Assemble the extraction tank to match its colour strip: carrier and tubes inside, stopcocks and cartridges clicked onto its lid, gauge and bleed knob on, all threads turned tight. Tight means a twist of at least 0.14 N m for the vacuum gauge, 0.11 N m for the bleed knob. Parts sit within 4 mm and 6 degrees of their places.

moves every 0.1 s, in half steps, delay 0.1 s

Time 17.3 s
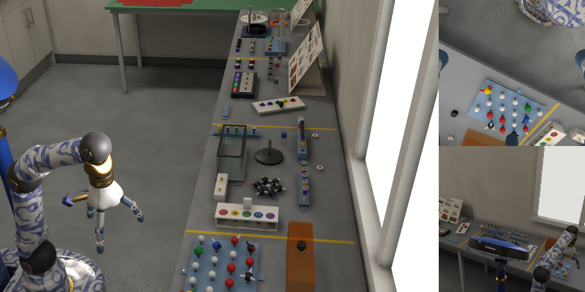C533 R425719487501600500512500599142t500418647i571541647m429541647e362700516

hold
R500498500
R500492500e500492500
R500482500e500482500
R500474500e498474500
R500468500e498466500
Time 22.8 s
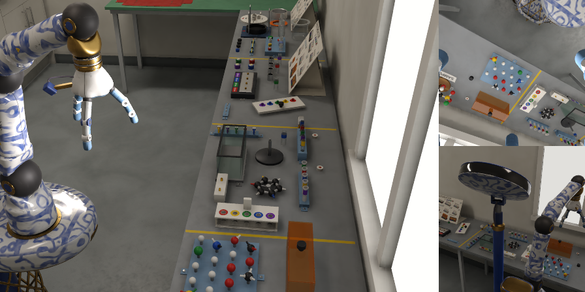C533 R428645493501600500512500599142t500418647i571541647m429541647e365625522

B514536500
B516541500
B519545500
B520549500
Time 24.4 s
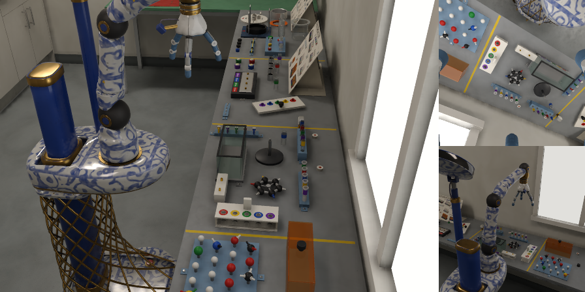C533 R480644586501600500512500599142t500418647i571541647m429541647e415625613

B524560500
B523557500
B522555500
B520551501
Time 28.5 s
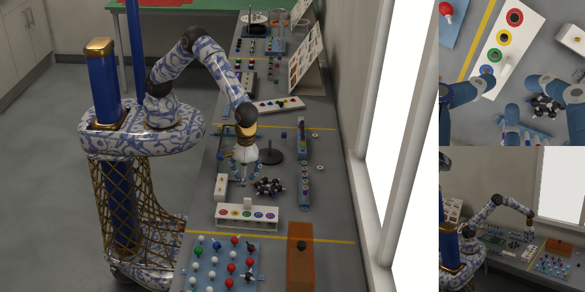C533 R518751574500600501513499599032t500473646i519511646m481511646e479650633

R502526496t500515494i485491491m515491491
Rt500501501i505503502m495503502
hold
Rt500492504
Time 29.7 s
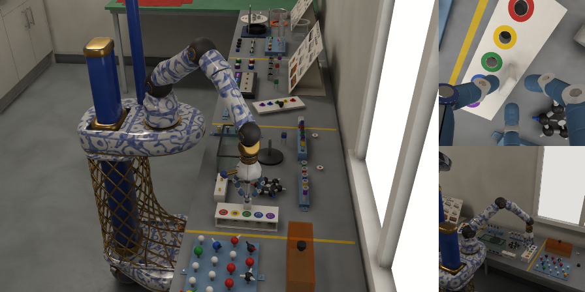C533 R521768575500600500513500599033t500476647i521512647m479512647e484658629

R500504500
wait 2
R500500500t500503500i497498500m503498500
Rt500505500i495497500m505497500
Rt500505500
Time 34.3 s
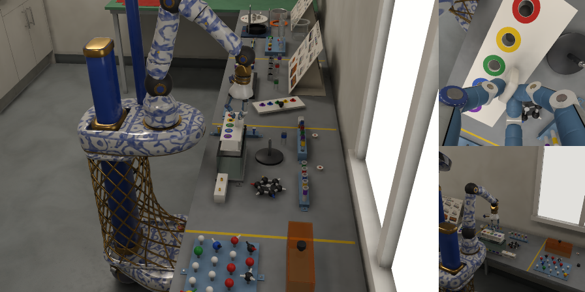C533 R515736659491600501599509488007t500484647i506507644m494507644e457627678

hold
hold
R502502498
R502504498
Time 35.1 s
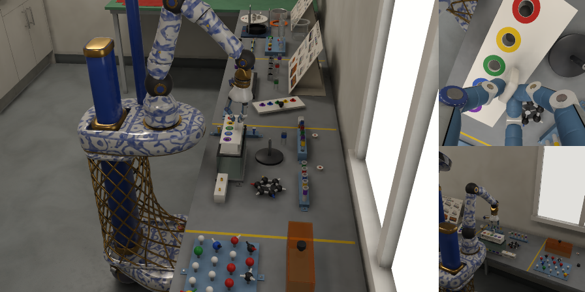C533 R515739659491600501599509488007t500484647i506507644m494507644e459627678

R500510500
hold
hold
hold
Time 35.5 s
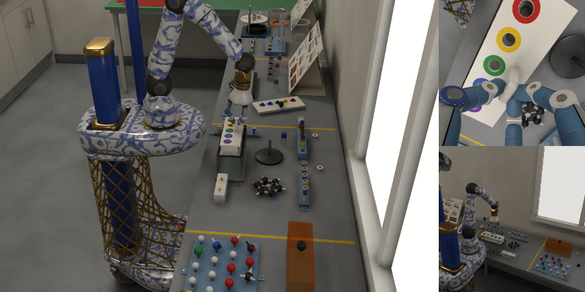C533 R515741659491600501599509488007t500484647i506507644m494507644e461628678

R500516500
R500532500
R500538500
R500532500
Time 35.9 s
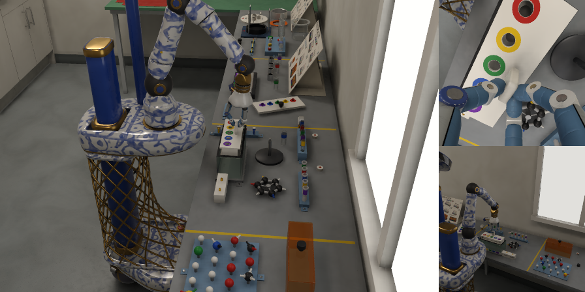C533 R515745659491600501599509488007t500484647i506507644m494507644e464628679

R498518500
hold
hold
hold
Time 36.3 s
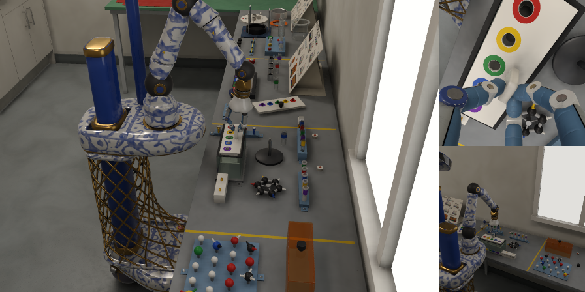C533 R515750659491600501599509488007t500484647i506507644m494507644e467630679

R500510500500500498500
R498520500
R496530498500500496500
R494540500500502494500
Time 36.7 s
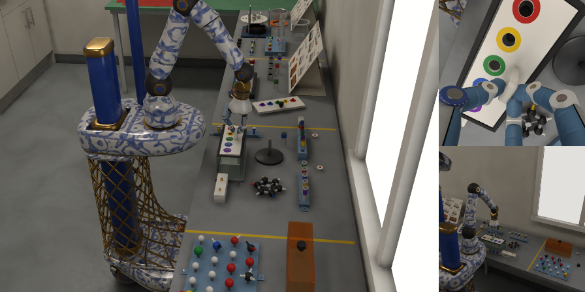C533 R515752659492600501599508488007t500484647i506507644m494507644e468630679

R494546500500500494500
R494544500500500494500
R496534500
R498524500
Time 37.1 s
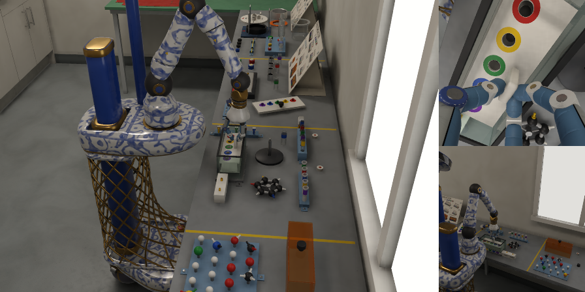C533 R514762659496600500599504488007t500484647i506507644m494507644e474633679

R500514500
hold
hold
hold
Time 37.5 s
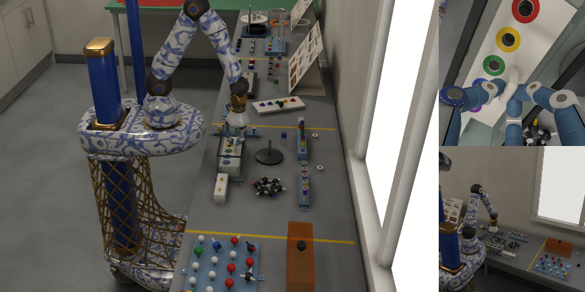C533 R514766659497600500599503488007t500484647i506507644m494507644e477634678

hold
Rt500511494i494493495m506493495
Rt500502498i504499500m496499500
Rt500496500i512504503m488504503
Rt500495500i513504503m487504503
Rt500496500i513505503m487504503
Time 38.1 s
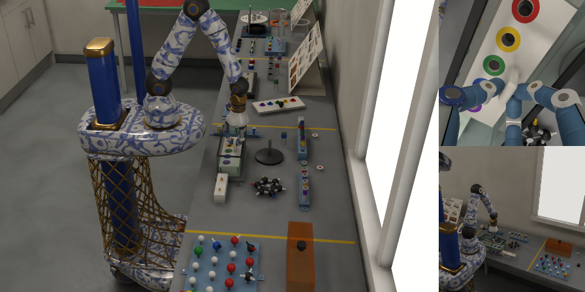C533 R514766659497600500599503488012t500482646i509507644m491507644e477634678

Ri510505502m491504502
Ri508504502m494504501
R502498500t500501500i506505502m496504501
R504478500t500501500
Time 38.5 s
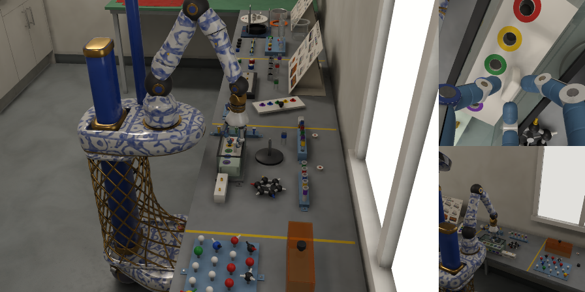C533 R513766659497600500599503488029t500478646i520509646m479510647e477634678

R508454499500498500500m499504501
R522432504500494500500i499502500m502501500
R545422506500486500500i496498499m504499499
R577436510502470500500m504498499
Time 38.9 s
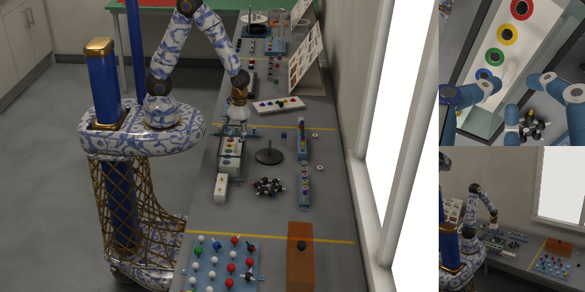C533 R516756660497600500599503490033t500479646i523513648m478513647e470631679

R605458513502454500500i497498499e541518511
R620480516502446498500e567532513
R622496518502444498500i499499500
R622504518502444498500
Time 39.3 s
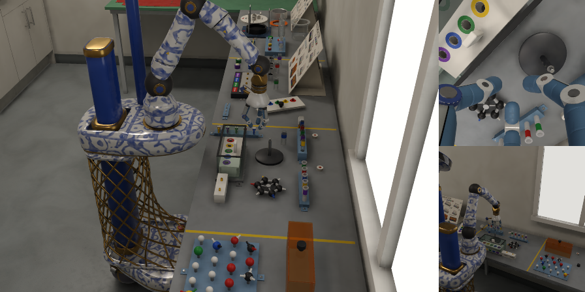C533 R540746663498600500596502526028t500479646i519511647m481511646e481636681

R622510518502444496500
R622514518502444496500
R620520516502446496500
R610536515502452496500
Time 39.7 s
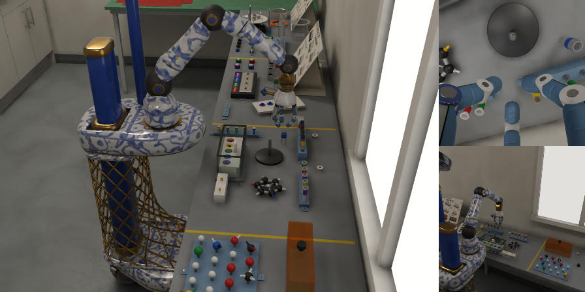C533 R567748667498600500577502564027t500479646i519511647m481511646e499651679

R591552513502464496500
R557552507500480496500
R526544504500492496500
R508526501
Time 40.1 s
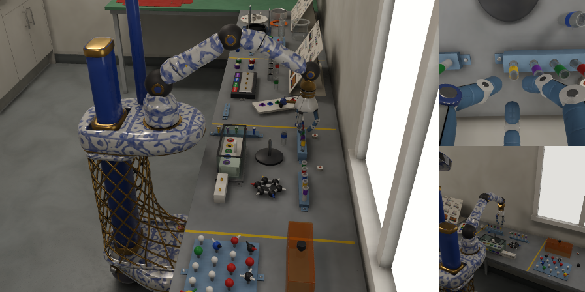C533 R583757668499600500561501579027t500479646i519511647m481511646e508663678

hold
hold
hold
R496518500t500502500i498499500m502498500
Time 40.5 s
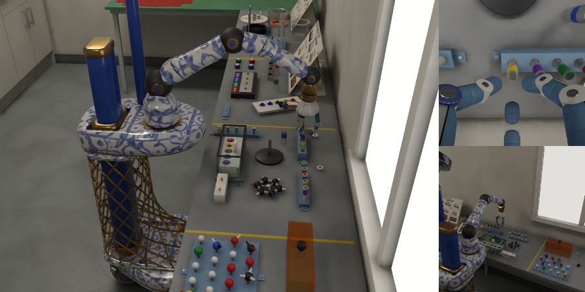C533 R584760669500600500560500580027t500479646i519511647m481511646e510665677

R496538500t500502499i496498498m503498498
R498546502t500507497i490494495m509494496
R498542500t500501499i497499499m502499499
R498524500t500505498i493496497m507496497
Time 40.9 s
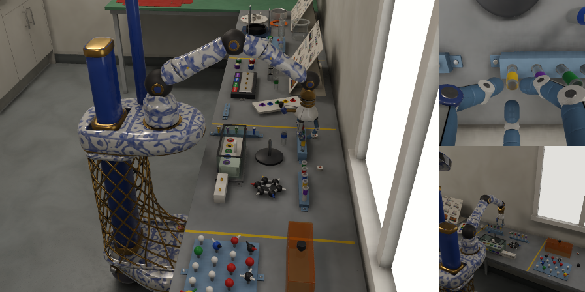C533 R583767669500600500560500580019t500482645i514508645m485509645e511668677

Rt500509496i489494494m511494494
R500500500t500511495i486492492m514492492
Rt500510496i489493494m511494494
Rt500508497i492495496m508495496
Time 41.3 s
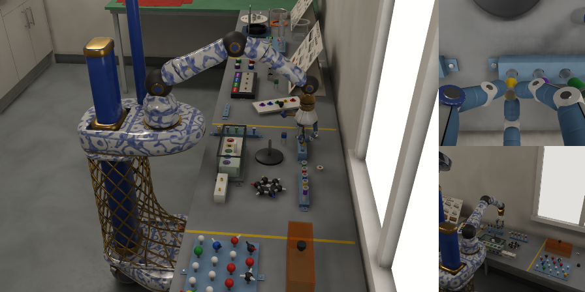C533 R583770669500600500560500580010t500485644i510506643m489506643e512669677

Rt500507497i493495496
R500498498m507495496
hold
hold
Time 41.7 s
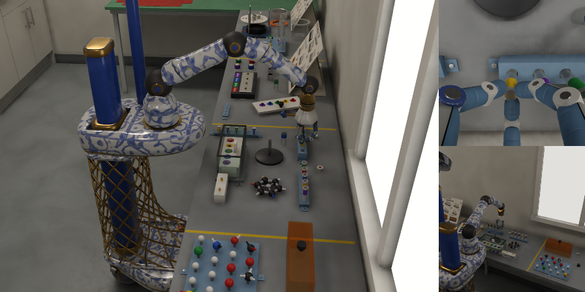C533 R583770669500600500560500580010t500485644i510506644m489506644e512669677

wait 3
R498496500i494495496m507496496
R498476500
R500450500
R494418498
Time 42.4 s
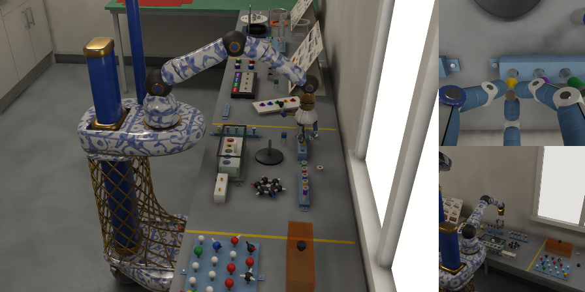C533 R583766669500600500560500580010t500485644i510506644m489507644e510666677

R484396499
R456394500e447428508
R428404502e429416512
R406420502
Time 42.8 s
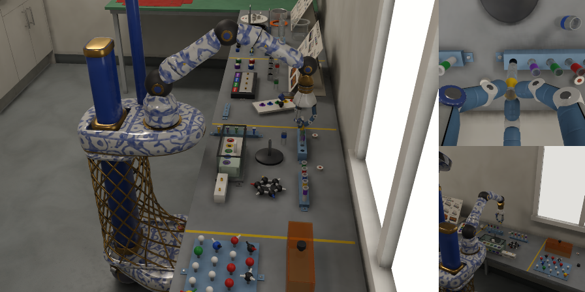C533 R578747669501600500561500580010t500485644i510506644m489507644e503655678

R392434501500498502500
R384450501
R380460502
R376468502
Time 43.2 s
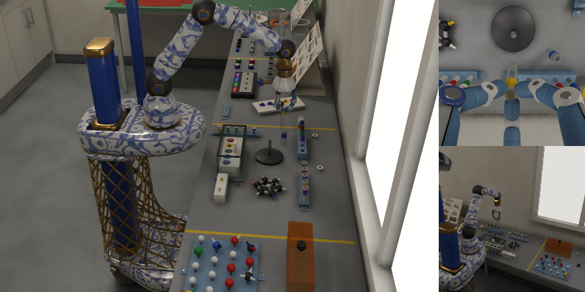C533 R556733669501600500560499580010t500485644i510506644m489507644e481637679

R374476502
R372486502
R374498502
R386524503i494494496m506495497
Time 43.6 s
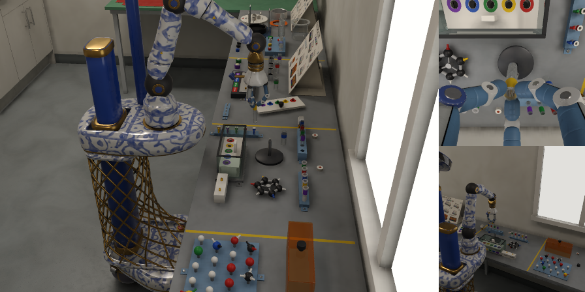C533 R528727670502600500560499580010t500485644i510506644m489507644e456626678

R406550502
R444566501
R478570500
R494568500
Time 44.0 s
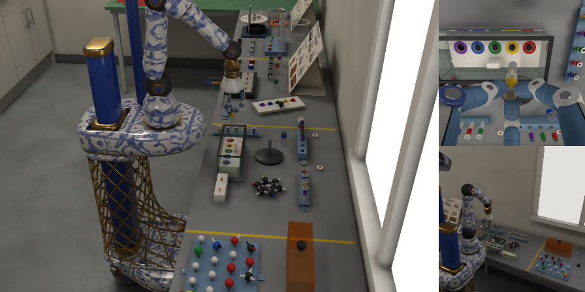C533 R509737670501600500560499580010t500485644i510506644m489506644e444625677

R498564500
R498556500
R498544500
R500524500
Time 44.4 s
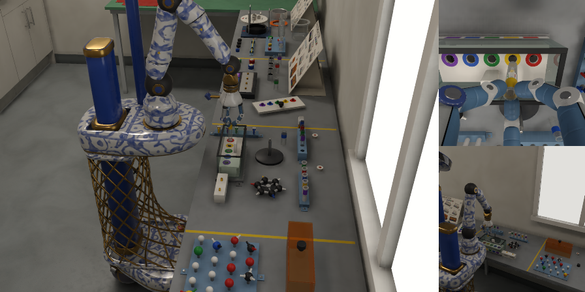C533 R508752671500600500560500580010t500485645i510506644m489506644e458627677

hold
hold
hold
R498498502496500498500
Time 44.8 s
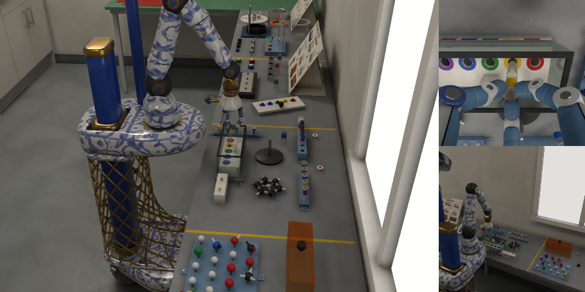C533 R508754671500600500560500580010t500485645i510506644m489506644e459627677

R494500504492500499500
R494502504
R498504502
R500506500
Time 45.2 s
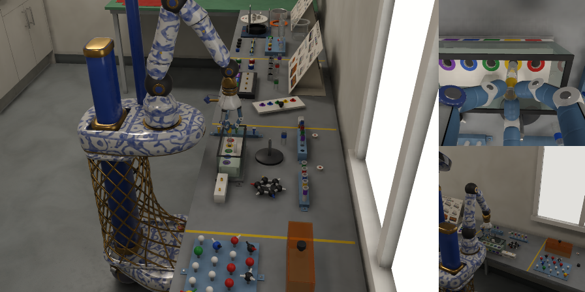C533 R507754671501600497560502580010t500485645i510506644m489506644e458627678

R500506500
R500508500
R500508500
R500510500i495494497m507495496
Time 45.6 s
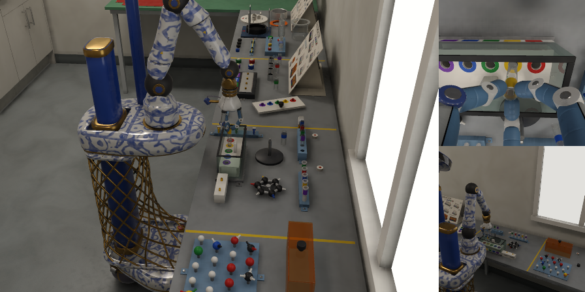C533 R507756671501600497560502580010t500485645i510506644m489506644e460627678

R500510500
R500506500
hold
hold
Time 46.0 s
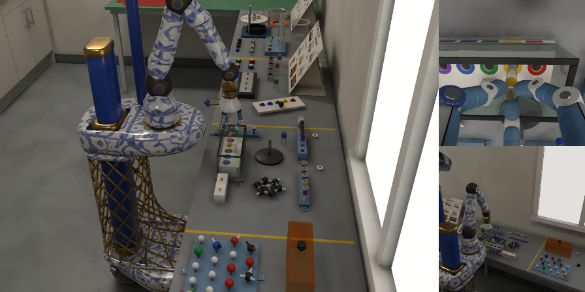C533 R507758671500600497560502580010t500485645i511506644m489506644e461628679

R500510500
R500520500
R500524500
R500528498
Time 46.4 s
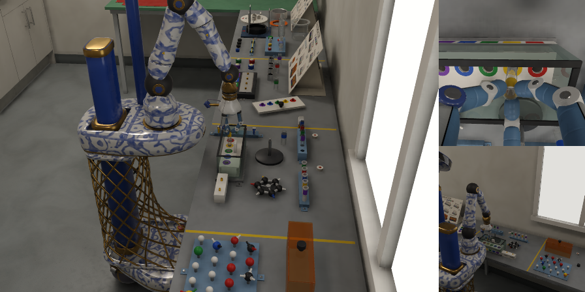C533 R507760671501600497560502580010t500485645i511506644m489506644e464629679

R500526498
R500518500
R498512500
R500508500
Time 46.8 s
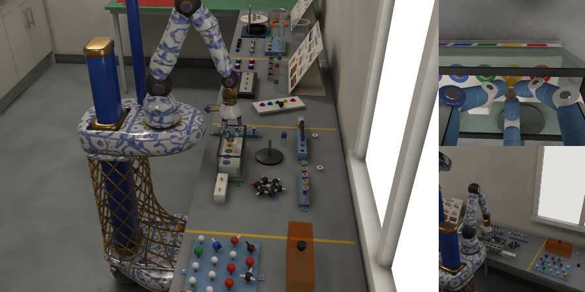C533 R507766671500600497560503580010t500485645i511506644m489506644e470631679

R504506498
R506502496
R505500494
R505500494
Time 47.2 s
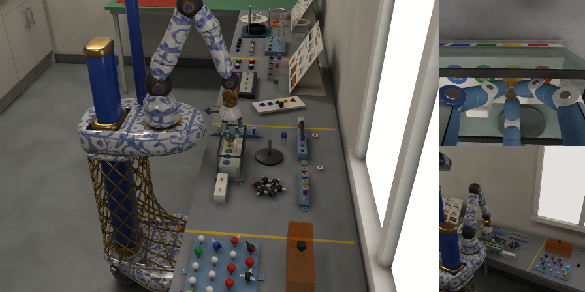C533 R508767671501600497560502580010t500485645i511506644m489506644e471631679

R504502496
hold
R498500502
R496500504i494495496m505494496
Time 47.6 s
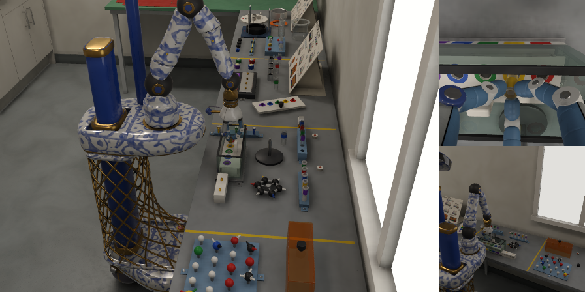C533 R508767670500600497560502580010t500485645i511506644m489506644e472632678

hold
hold
hold
Rt500504498i497498498m503498498
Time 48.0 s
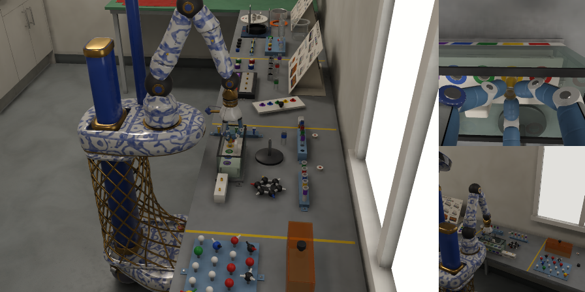C533 R508767671501600497560502580010t500485645i510506644m489506644e471631679

Rt500501500i500500501m501500500
R500488500t500499500i500499500m501500500
R500466500t500501500i500499500m500499500
R506440503t500501499
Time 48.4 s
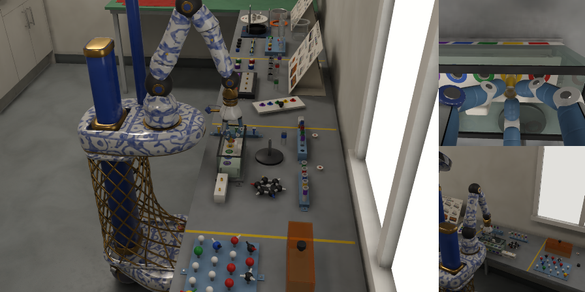C533 R508765671501600497560502580013t500483645i511506645m488507644e470631679

R521416508
R546416520m501499499
R575434534i499499499
R600458546
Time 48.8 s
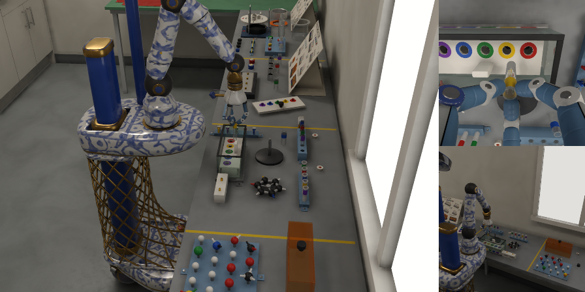C533 R517746675501600497560502580013t500483645i511506644m488506644e459627679

R611482553502500500500t500502499m502499499
R615498557e585534531
R615510557502500500500t500503500i498499499e589542535
R615516557m500500501e589552531
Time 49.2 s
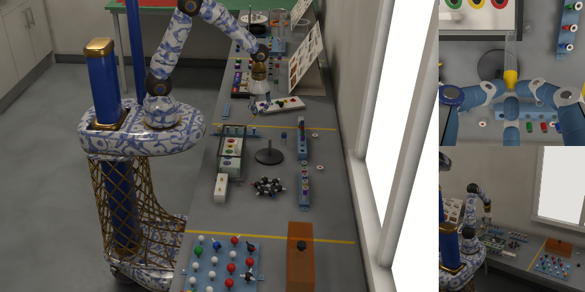C533 R539744685500600497560502580011t500484644i511506644m489506643e471632683

R615522555504500498500e586560527
R615524555t500502499m499500500
R615524555i498498499
R613532553502500498500t500501499
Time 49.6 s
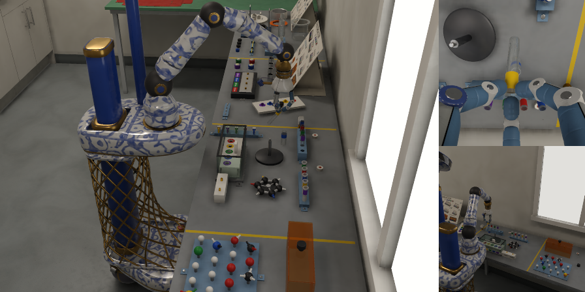C533 R567749699499600498560502580011t500485645i511507644m489506644e496649691

R609544553i498497498
R590558543504500498500i499497498
R560574527t500501499
R533574513
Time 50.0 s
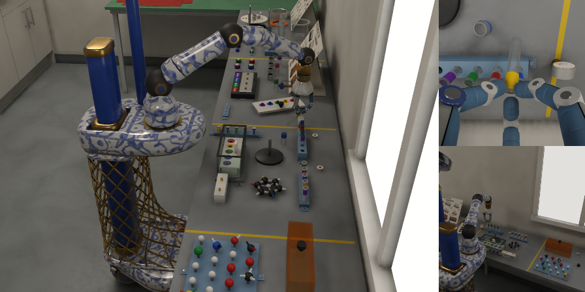C533 R585759707499600500560501580011t500485645i510506643m489506643e509667695

R512560505
R502538502
R502522500t500499501i503502503m496503503
Rt500504498i498500500m497502503
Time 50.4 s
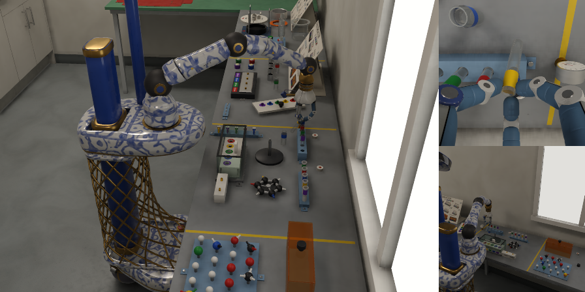C533 R588768708500600500560500580012t500481646i512506643m491504641e513677695

Rt500509496i492498497m499501503
Rt500511495i488495494m500501502
R498500500t500509496
R498476500i490494495m498502504
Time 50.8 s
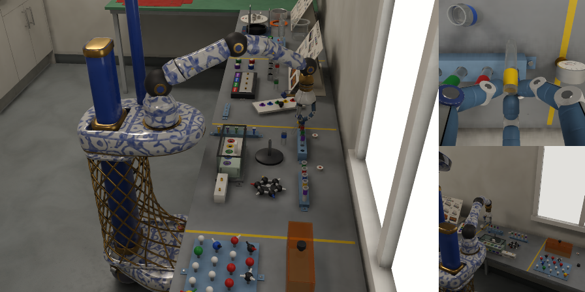C533 R588768708500600500560500580009t500484645i511508644m493503641e513676695

R494444498t500507497i493492495
R488416497500502500500t500505498i498492497m502499499
R477410492498510502500t500502500i502493499m500500499
R460418483496522504500t500501500i503495500m498502501
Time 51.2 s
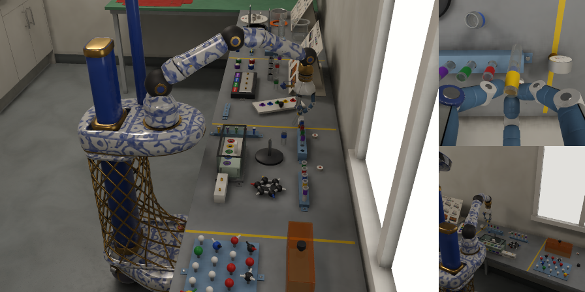C533 R586755708500600500561500579009t500484645i509508643m493504642e510670695

R442432475494538504500t500501500i503497501m495503503
R429444466491556507500t500501500i502499501
R421458460489570509500t500500499i502500501m496502502
R418468459487576507500t500499500i501501500e445448515
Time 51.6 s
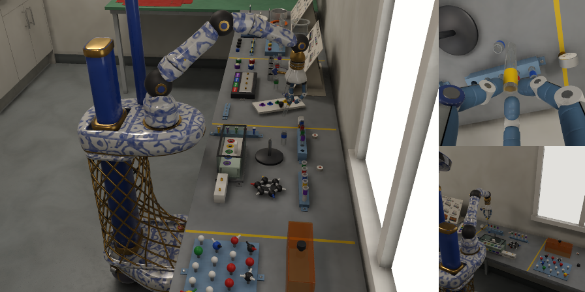C533 R572741702496600496584505554015t500482646i514507645m488507645e500655695

R414474457484578505500t500501500m499501501
R412480457482578505500i499500500
R414484455480578506500t500503499i498499499m501500499
R414484455478580504500m501499499
